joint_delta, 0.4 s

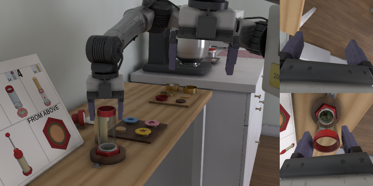R joints 105 16 -113 76 -71 76 156, 604 -61 1005, 0 0 -100, -98 18 0, 63. L joints 113 49 -87 109 112 -98 131, 461 216 1187, 4 -9 -100, -93 37 -7, 94. Torso joints 307. Base. Camera 723 804 1312, -23 -93 -28, -97 24 -1

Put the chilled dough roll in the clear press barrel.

R532530523546471488405486 L500500500501500500501500
